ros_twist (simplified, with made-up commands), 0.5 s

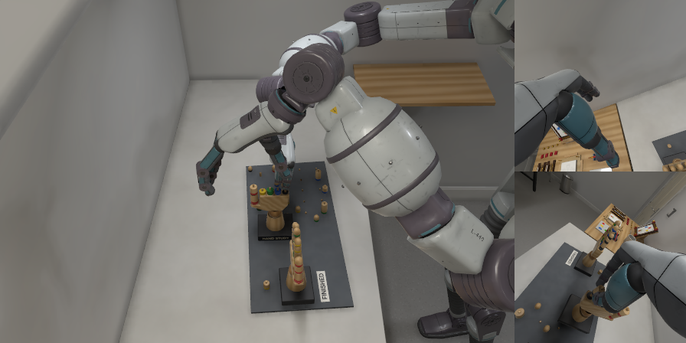R 682 -112 225, 2 1 -100, 16 99 1, 2, tips 21 42 153, 25 74 155, 9 55 79. L 804 204 571, 0 0 -100, -100 0 0, 119, tips 22 14 152, 30 -130 154, 6 -130 154. Base. Camera 841 861 1215, -6 -72 -69, -99 14 -5

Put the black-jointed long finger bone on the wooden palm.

right_twist: {linear: {x: -0.004, y: -0.001, z: -0.010}, angular: {x: 0.00, y: 0.00, z: 0.00}}
right_gripper: {position: 0.000}
right_thumb: {thumb_x: 0.000, thumb_y: 0.000, thumb_z: 0.000}
right_index: {index_x: 0.000, index_y: 0.000, index_z: 0.000}
right_middle: {middle_x: 0.000, middle_y: 0.000, middle_z: 0.000}
left_twist: {linear: {x: 0.000, y: 0.000, z: 0.000}, angular: {x: 0.00, y: 0.00, z: 0.00}}
left_gripper: {position: 0.119}
left_thumb: {thumb_x: 0.000, thumb_y: 0.000, thumb_z: 0.000}
left_index: {index_x: 0.000, index_y: 0.000, index_z: 0.000}
left_middle: {middle_x: 0.000, middle_y: 0.000, middle_z: 0.000}
cmd_vel: {linear: {x: 0.000, y: 0.000}, angular: {z: 0.000}}
